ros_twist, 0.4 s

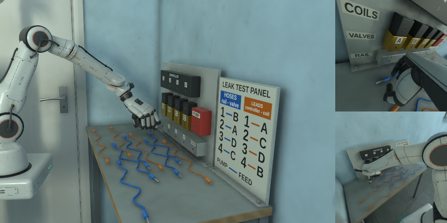R 623 300 28, 13 20 -97, 84 -54 0, 18, tips 24 39 155, 24 94 157, 9 62 105, -14 57 94, -30 56 85. Base. Camera 545 -1131 436, 12 97 -21, 99 -12 2

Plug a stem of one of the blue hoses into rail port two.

twist: {linear: {x: 0.031, y: 0.014, z: -0.065}, angular: {x: 0.00, y: 0.00, z: 0.26}}
gripper: {position: 0.018}
thumb: {thumb_x: 0.000, thumb_y: 0.000, thumb_z: 0.000}
index: {index_x: 0.000, index_y: 0.000, index_z: 0.000}
middle: {middle_x: 0.000, middle_y: 0.000, middle_z: 0.000}
ring: {ring_x: 0.000, ring_y: 0.000, ring_z: 0.000}
little: {little_x: 0.000, little_y: 0.000, little_z: 0.000}
cmd_vel: {linear: {x: 0.000, y: 0.000}, angular: {z: 0.000}}
